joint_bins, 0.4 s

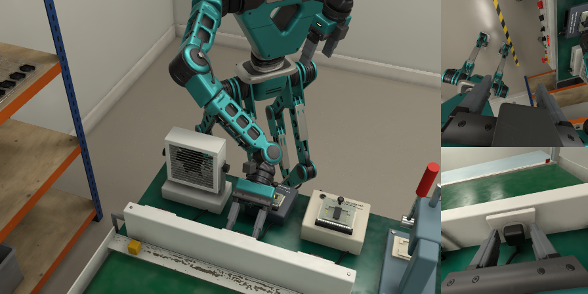R joints 83 38 -123 74 -159 69 122, 632 -407 817, 64 -65 -41, -71 -71 0, 54. L joints 109 10 -85 92 -61 89 -79, 352 -58 1060, -15 -15 -98, 29 -95 10, 82. Torso joints 153. Camera 1281 -762 1741, -68 31 -66, 41 91 1

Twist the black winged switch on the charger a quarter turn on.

153 146 138 163 151 142 102 147 107 136 125 127 131 98 160 203 128
